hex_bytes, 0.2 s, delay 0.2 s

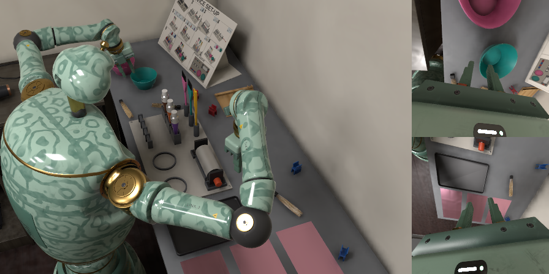R 107 899 804, 0 100 0, 73 0 69, 34. L -317 1080 1475, 25 97 8, 91 -26 32, 30. Base. Camera 1160, 0 70 71, 100 0 0

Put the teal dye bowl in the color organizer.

800800800800800800B0B80B7F08CE800800800BB2800800800
